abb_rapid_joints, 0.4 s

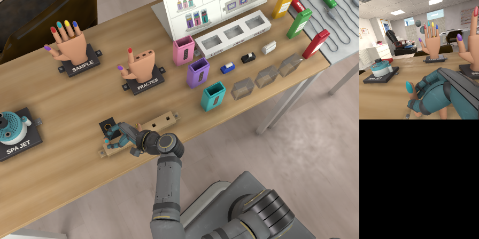R joints -82 79 -82 130 152 66 -25, 523 160 76, 33 75 -57, 91 -41 -1, 12, tips 13 25 105, 18 50 105, 4 49 106. Torso joints 494. Base. Camera 177 239 1061, 24 -27 -93, -69 -73 3
MoveAbsJ [-82.4,78.5,-81.9,129.9,151.9,66.2,-25.2], vmax, fine, tool0;
g_MoveTo 12.3;
Set_thumb [12.7,24.7,104.6];
Set_index [17.7,50.0,105.4];
Set_middle [3.5,49.1,105.5];
Set_torso [494.4];
Set_base [0.0,0.0,0.0];

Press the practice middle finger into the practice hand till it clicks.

MoveAbsJ [-79.3,74.4,-89.6,129.5,142.3,70.0,-23.3], vmax, fine, tool0;
g_MoveTo 0.0;
Set_thumb [12.6,28.4,104.1];
Set_index [17.5,48.2,104.6];
Set_middle [3.9,48.2,104.5];
Set_base [0.2,-0.2,0.0];
